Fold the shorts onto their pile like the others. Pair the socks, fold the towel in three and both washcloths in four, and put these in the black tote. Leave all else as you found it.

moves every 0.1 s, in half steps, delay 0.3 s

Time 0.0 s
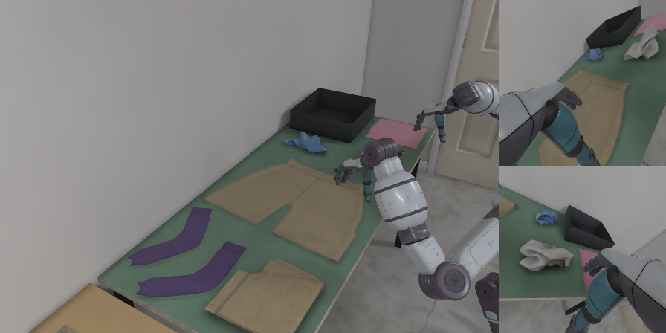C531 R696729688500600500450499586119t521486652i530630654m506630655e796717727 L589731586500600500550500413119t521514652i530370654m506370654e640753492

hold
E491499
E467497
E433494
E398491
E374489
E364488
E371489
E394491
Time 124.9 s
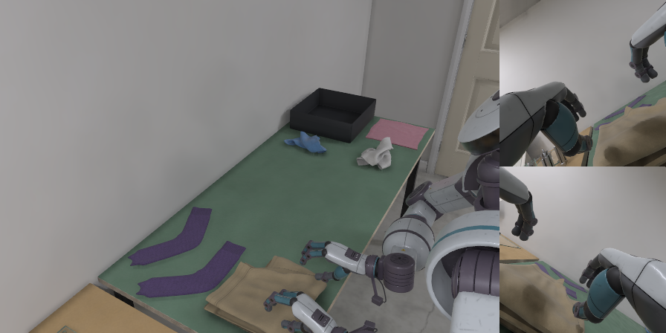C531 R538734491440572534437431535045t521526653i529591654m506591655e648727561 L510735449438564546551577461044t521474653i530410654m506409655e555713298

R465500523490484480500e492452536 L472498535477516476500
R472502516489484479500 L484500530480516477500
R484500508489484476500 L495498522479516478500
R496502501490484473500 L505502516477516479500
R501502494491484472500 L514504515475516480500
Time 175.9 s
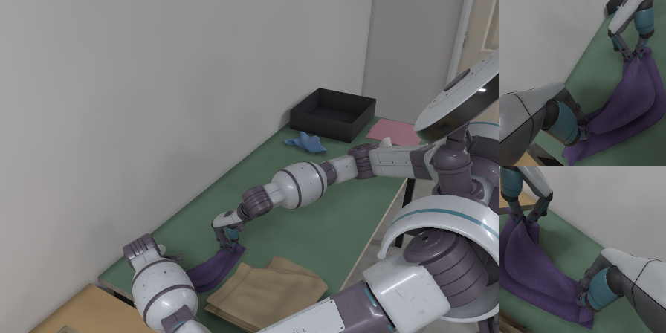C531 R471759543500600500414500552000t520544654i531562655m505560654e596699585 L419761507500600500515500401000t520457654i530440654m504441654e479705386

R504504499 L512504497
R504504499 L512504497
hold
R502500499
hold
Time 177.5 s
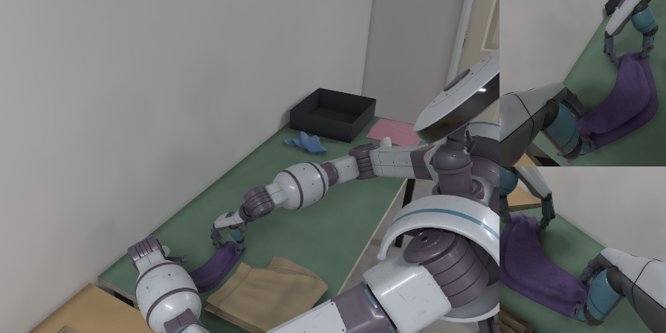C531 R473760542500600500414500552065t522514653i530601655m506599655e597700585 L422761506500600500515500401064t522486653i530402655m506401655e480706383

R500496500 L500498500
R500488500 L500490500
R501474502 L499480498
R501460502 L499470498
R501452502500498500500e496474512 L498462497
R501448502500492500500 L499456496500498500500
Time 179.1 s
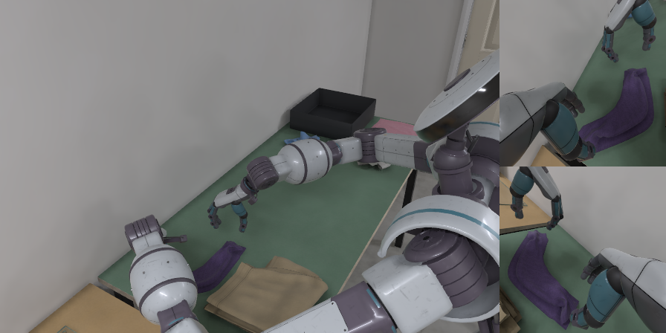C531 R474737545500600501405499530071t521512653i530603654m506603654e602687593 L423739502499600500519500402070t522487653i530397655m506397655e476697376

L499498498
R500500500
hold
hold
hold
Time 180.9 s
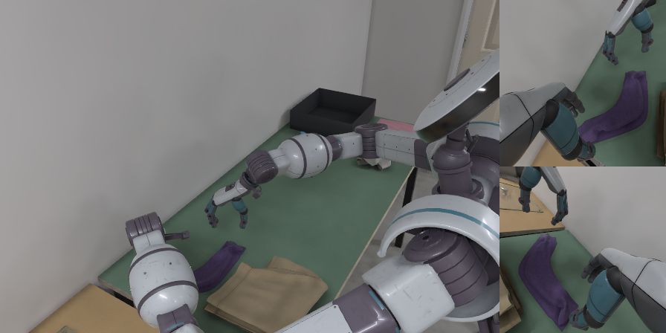C531 R473735543500600500401500514077t521509653i530607655m506607654e602684594 L424732493500600499526499403070t522487653i530397655m506397655e477695369

R467514460498468501500 L526468433500480500500
R465514458498470501500 L532470436499482498500
R464518456500470500500 L534470439499484498500
R463522457500470500500 L538472442499486498500
R462526456498470501500 L541474442499486498500
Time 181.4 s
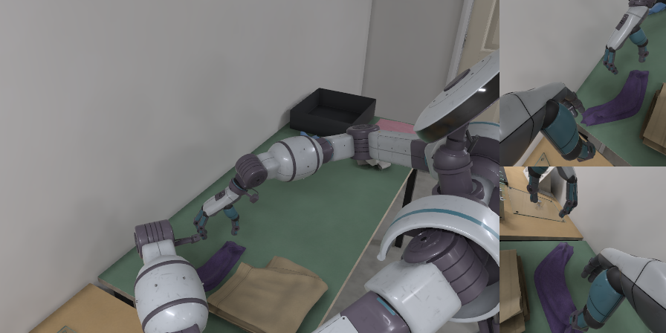C531 R465737534500600500401500488079t521508653i530608654m506608654e594684591 L429723477499600500542500409070t522487653i530397655m506397655e481690351

R461536454498470501500 L546472442499486498500
R459546452498470501500e454516466 L549474444499486498500e528452434
R461554454498472501500e454518463 L550478448500488500500
R464552459499474503500e459520462 L546480453500490500500
R471546466499480503500e468522469 L539486465499492498500
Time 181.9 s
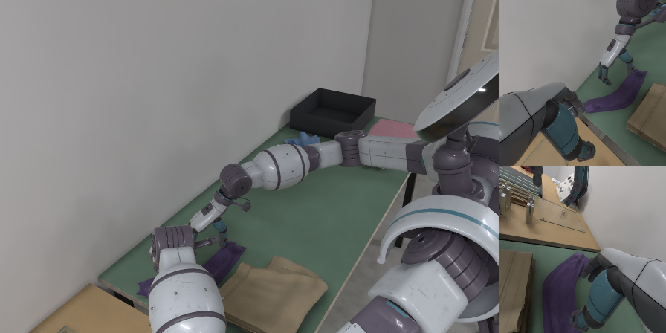C531 R456744523500600500407500462079t521508653i530608654m506608654e583686585 L440716462500600500554500416070t522487653i530397655m506397655e487682334

R477534476499486503500 L528488477499494498500
R488518489498492501500 L516496487
R495506496
hold
hold
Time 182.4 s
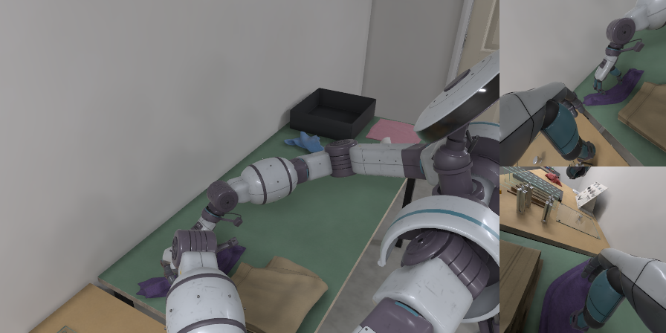C531 R448755514499600499416499446079t521508653i530608654m506608654e573691576 L449712453500600500560500420070t522487653i530397655m506397655e494672322

hold
R500510500
R500520500
R502526499
R502524499
R502524499
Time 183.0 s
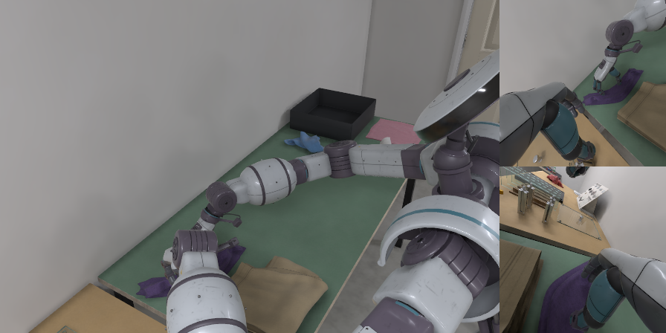C531 R448756514499600499416498445079t521508653i530608654m506608654e573691575 L450712452500600500560500420070t522487653i530397655m506397655e494671321

R500522500
R500514500
hold
hold
Rt500500501
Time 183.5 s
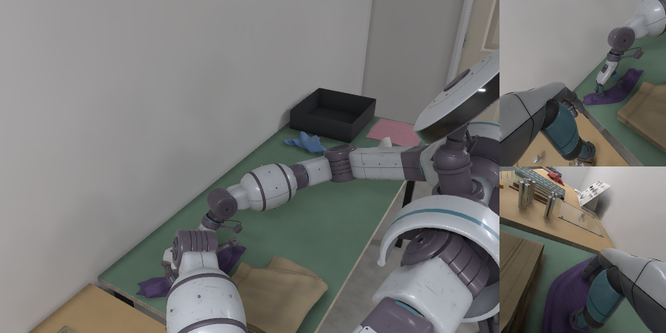C531 R448762514499600499416498446080t521508653i530608654m506608654e573695574 L450712452500600500560500420070t522487653i530397655m506397655e494671321

hold
Rt500506500i500496500m500497500
Rt500505500i500495500m500495500
Ri500495500
Rt501505500i500495500m500495500
Ri500495500m500495500
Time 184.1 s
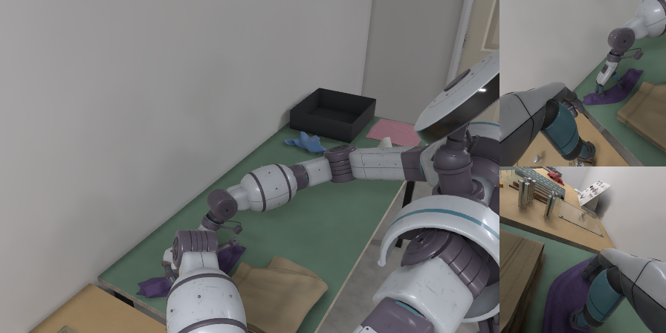C531 R448762513499600499416498446079t521508653i530607654m506608654e573695574 L450712452500600500560500420070t522487653i530397655m506397655e494671321

Ri500495500
Rt500505500i500495500m500495500
Rt500505500i500495500m500495500
Rt500505500i500495500
Rt500505500i500495500m500496500
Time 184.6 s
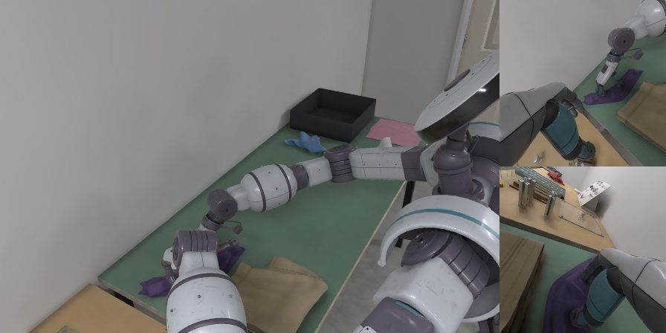C531 R448762513499600499416498446068t521513653i530600654m506600654e573695574 L450712452500600500560500420070t522487653i530397655m506397655e494671321

Rt500505500i500495500m500496500
Ri500495500m500496500
Rt501505500i500495500m500496500
Rt501505500i500495500m500496500
Rt501505500i500495500m500496500
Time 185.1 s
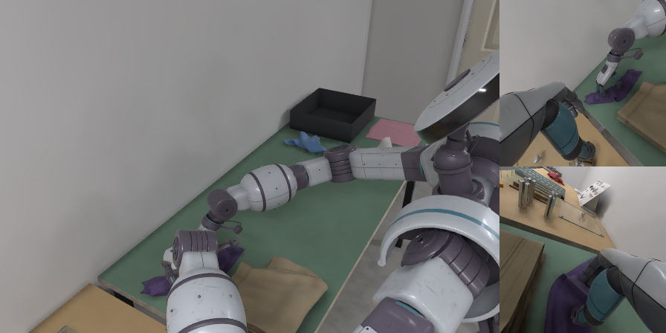C531 R448762513499600499416498446057t521517653i530594655m506594654e573695574 L450712452500600500560500420070t522487653i530397655m506397655e494671321

Rt500505500i500495500m500496500
Rt500505500i500495500m500496500
Rt500505500i500495500m500496500
Rt500505500i500495500m500496501
Rt500505500i500495500m500496501
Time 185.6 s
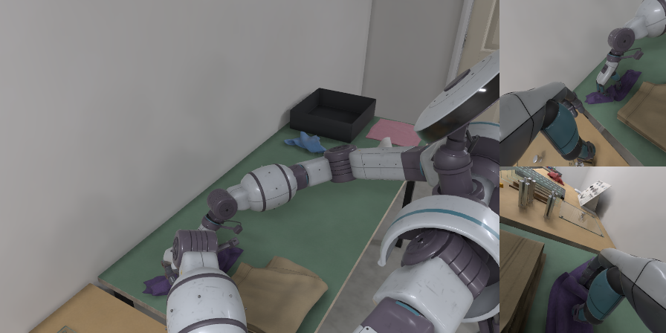C531 R448762513499600499416498446046t521521653i530587655m506588654e573695574 L450712452500600500560500420070t522487653i530397655m506397655e494671321

Rt500505500i500494500m500496500
Rt501506500i500494500m500495500
Rt501506500i500494500m500495500
Rt501506500i500494500m500495500
Rt500506500i500494500m500495500
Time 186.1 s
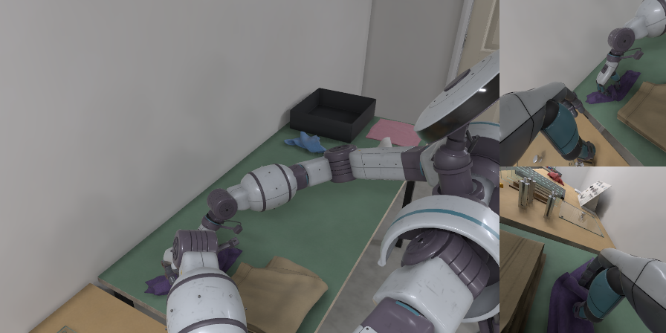C531 R448762513499600499416498446035t521526653i530580655m506582655e573695574 L450712452500600500560500420070t522487653i530397655m506397655e494671321

Rt500506500i500493500m500495500
Rt500506500i500493500m500495500
Rt500507500i500492499m500495500
Rt500507500i500492499m500495500
Rt500507500i500492499m500495500
